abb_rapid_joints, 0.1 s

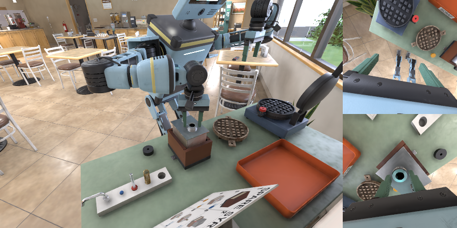R joints 121 65 -94 120 -88 89 -80, 429 -303 182, 0 1 -100, -70 -72 0, 48. L joints 126 38 -66 115 110 -113 83, 399 166 358, 0 1 -100, 0 -100 -1, 110. Torso joints 409. Base. Camera 759 -692 555, -64 54 -54, 66 75 -3
T_ROB_R: MoveAbsJ [121.2,64.8,-94.1,120.3,-87.6,89.1,-80.5], vmax, fine, tool0;
T_ROB_R: g_MoveTo 47.9;
T_ROB_L: MoveAbsJ [125.5,38.5,-66.2,115.4,110.3,-113.2,82.6], vmax, fine, tool0;
T_ROB_L: g_MoveTo 110.0;
Set_torso [409.2];
Set_base [0.0,0.0,0.0];

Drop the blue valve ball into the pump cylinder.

T_ROB_R: MoveAbsJ [122.7,65.7,-92.8,120.2,-85.8,91.1,-81.4], vmax, fine, tool0;
T_ROB_L: MoveAbsJ [125.5,38.4,-66.2,115.4,110.3,-113.2,82.7], vmax, fine, tool0;
